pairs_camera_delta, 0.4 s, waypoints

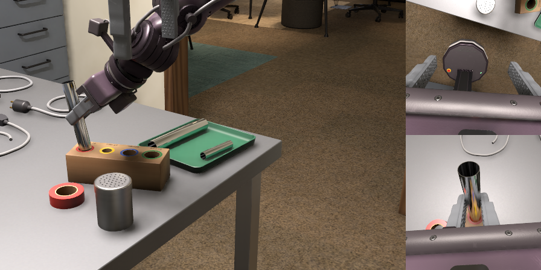R -220 -36 1009, -68 50 54, 41 -36 84, 21. L -70 -123 724, 0 92 39, 41 -35 84, 110. Camera 482, 0 -92 -39

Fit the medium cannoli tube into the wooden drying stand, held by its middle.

R: position x=+2 y=+3 z=+0 rotation rx=+1.4 ry=-1.4 rz=+3.2 grip=-21 | L: position x=+0 y=+0 z=+0 rotation rx=+0.1 ry=+0.0 rz=+0.0
